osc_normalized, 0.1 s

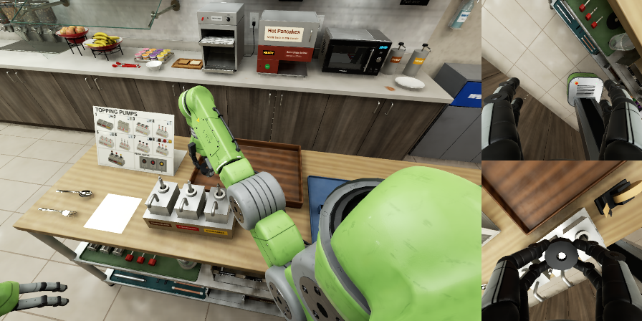R 585 -243 260, -1 0 -100, -98 -20 1, 34, tips 19 -25 146, 18 25 145, -18 25 145, -18 -26 146. L 470 318 189, 0 0 -100, 0 -100 0, 126, tips 18 74 147, 18 -74 147, -18 -74 147, -18 74 147. Base. Head -35 45. Camera 101 -47 805, 58 -41 -71, -57 -82 0

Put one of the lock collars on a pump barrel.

[0.063, 0.100, -0.003, -0.001, 0.009, 0.245, 0.70, 0.000, 0.000, 0.000, 0.000, 0.000, 0.000, 0.000, 0.000, 0.000, 0.000, 0.000, 0.000, 0.000, 0.002, -0.001, 0.000, 0.000, 0.000, -1.00, 0.000, 0.000, 0.000, 0.000, 0.000, 0.000, 0.000, 0.000, 0.000, 0.000, 0.000, 0.000, 0.000, 0.000, 0.000, 0.000, 0.000]
